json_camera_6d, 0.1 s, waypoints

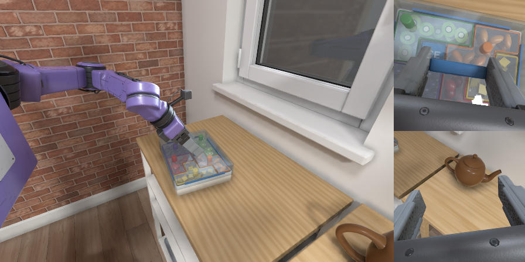R 123 152 -48, 47 -10 88, 87 -14 -48, 94. L -11 40 596, 57 57 59, 35 47 -81, 69. Base. Camera 425, -1 -86 -51
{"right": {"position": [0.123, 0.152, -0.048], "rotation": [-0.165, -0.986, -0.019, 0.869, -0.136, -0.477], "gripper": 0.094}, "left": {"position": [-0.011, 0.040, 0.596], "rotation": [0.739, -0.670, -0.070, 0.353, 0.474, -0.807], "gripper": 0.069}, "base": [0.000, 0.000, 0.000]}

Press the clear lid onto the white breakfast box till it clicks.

{"right": {"position": [0.123, 0.152, -0.049], "rotation": [-0.165, -0.986, -0.019, 0.868, -0.136, -0.477], "gripper": 0.094}, "left": {"position": [-0.011, 0.038, 0.595], "rotation": [0.743, -0.666, -0.065, 0.353, 0.472, -0.808], "gripper": 0.059}, "base": [0.000, 0.000, 0.000]}
